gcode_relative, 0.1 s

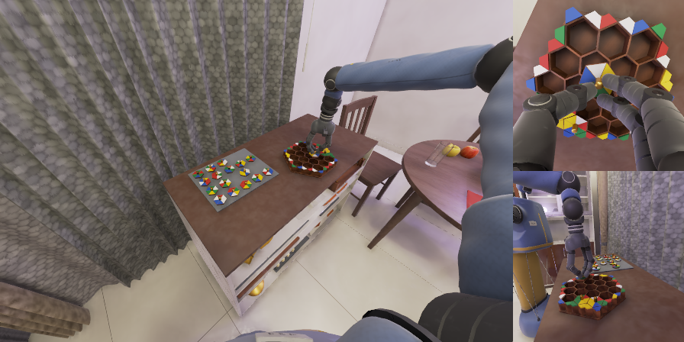R 856 -467 102, 3 4 -100, 41 91 5, 2, tips 0 -13 175, 15 14 178, -15 9 176. Base. Head -10 42. Camera 140 -22 662, 73 -13 -67, -17 -98 0

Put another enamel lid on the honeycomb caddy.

G91 G1 X-2.8 Y-21.9 Z0.7 A0.2 B0.1 C3.2 S0.0
